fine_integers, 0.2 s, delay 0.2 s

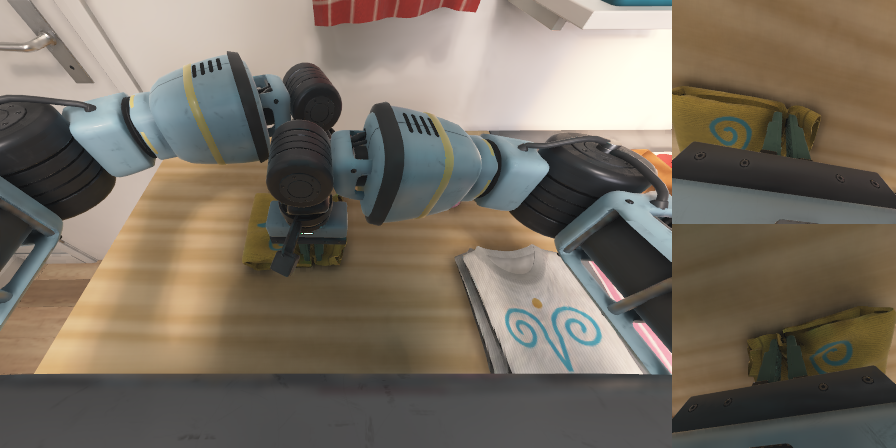R 419 41 20, 1 1 -100, 1 100 1, 10. L 546 34 25, 0 0 -100, 1 -100 0, 8. Base. Head 0 55. Camera 214 0 406, 57 0 -82, 0 -100 0
41894,4118,1992,121,31329,232,975,54615,3405,2458,31411,145,48,801,0,0,0,0,9610

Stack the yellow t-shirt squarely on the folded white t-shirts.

41780,4254,2566,91,31405,224,502,54653,3505,3141,31402,146,40,708,-8,6,1,0,9600
